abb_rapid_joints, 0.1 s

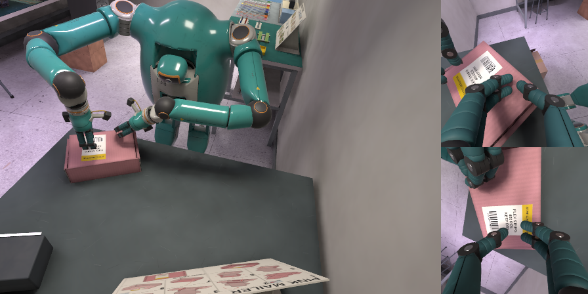R joints 79 48 -62 89 88 -103 30, 466 -177 942, -16 -8 -98, 88 44 -18, 20, tips 0 -19 146, 12 18 146, -12 18 147. L joints 68 36 -68 108 83 -44 58, 357 -122 916, -7 -75 -66, -96 23 -17, 6, tips 0 12 146, 12 -11 146, -12 -11 146. Torso joints 485. Base. Camera 1017 300 1558, -73 -6 -68, -19 97 12
T_ROB_R: MoveAbsJ [78.6,47.8,-61.6,88.9,87.8,-102.8,29.7], vmax, fine, tool0;
T_ROB_R: g_MoveTo 20.2;
T_ROB_R: Set_thumb [0.0,-19.2,145.6];
T_ROB_R: Set_index [11.5,18.2,146.5];
T_ROB_R: Set_middle [-11.5,18.1,146.9];
T_ROB_L: MoveAbsJ [68.0,36.1,-68.1,107.8,83.0,-43.8,58.4], vmax, fine, tool0;
T_ROB_L: g_MoveTo 5.6;
T_ROB_L: Set_thumb [0.0,11.9,145.8];
T_ROB_L: Set_index [11.5,-10.7,146.5];
T_ROB_L: Set_middle [-11.5,-10.9,146.4];
Set_torso [485.4];
Set_base [0.0,0.0,0.0];

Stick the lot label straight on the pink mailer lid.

T_ROB_R: MoveAbsJ [78.0,47.5,-64.2,88.4,87.0,-99.9,29.0], vmax, fine, tool0;
T_ROB_R: g_MoveTo 20.1;
T_ROB_R: Set_thumb [0.0,-19.0,145.8];
T_ROB_R: Set_index [11.5,17.7,147.2];
T_ROB_R: Set_middle [-11.5,19.0,146.9];
T_ROB_L: MoveAbsJ [66.9,35.4,-69.1,107.0,81.6,-42.8,57.8], vmax, fine, tool0;
T_ROB_L: g_MoveTo 6.0;
T_ROB_L: Set_index [11.5,-10.6,146.7];
T_ROB_L: Set_middle [-11.5,-11.4,147.1];
